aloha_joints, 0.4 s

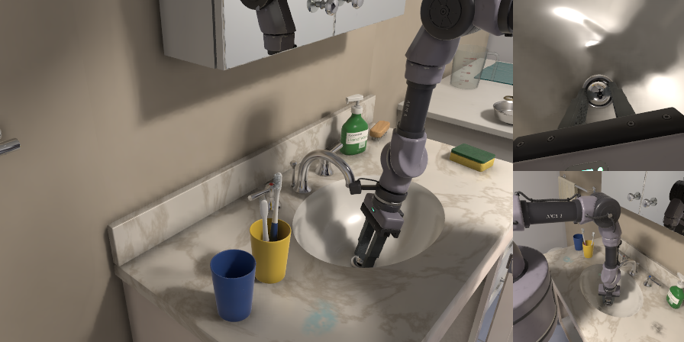R joints 7 86 90 103 14 -169, 465 -1 730, 14 18 -97, 79 -61 0, 37. Torso joints 311. Camera 58 836 1447, 59 -66 -48, -75 -67 0
[0.120, 1.509, 1.570, 1.796, 0.239, -2.944, 0.34, 0.311]

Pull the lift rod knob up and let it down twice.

[0.120, 1.509, 1.570, 1.796, 0.239, -2.944, 0.45, 0.311]
